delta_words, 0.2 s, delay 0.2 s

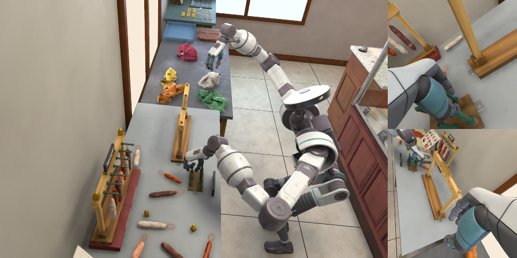R 215 987 1913, 0 100 0, -74 0 -68, 37, tips 22 29 153, 30 87 155, 6 86 154. L 93 1276 1233, 0 100 0, 100 0 -6, 13, tips 22 -35 153, 23 -81 155, 8 -55 93. Base. Camera 1332, 5 62 78, 100 -8 0

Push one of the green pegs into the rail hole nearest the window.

R right 0t500500500i500500500m500500500 L right 0 close 11t499493500i501509500m500500500 B500500500
